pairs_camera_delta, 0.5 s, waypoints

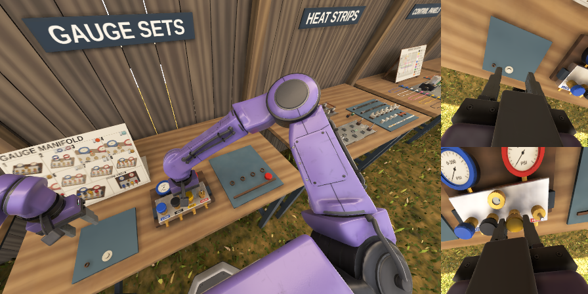R -128 193 586, 0 70 72, 91 -31 30, 35. L -430 245 461, 0 70 72, 82 -41 40, 50. Base. Camera 645, 0 -70 -72

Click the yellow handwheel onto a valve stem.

R: position x=+0 y=+9 z=+9 rotation rx=-0.4 ry=+0.2 rz=+0.1 grip=-35 | L: position x=-1 y=-1 z=+2 rotation rx=-0.1 ry=+0.0 rz=+0.0 | base forward=+0 left=+0 turn_left=+0.0
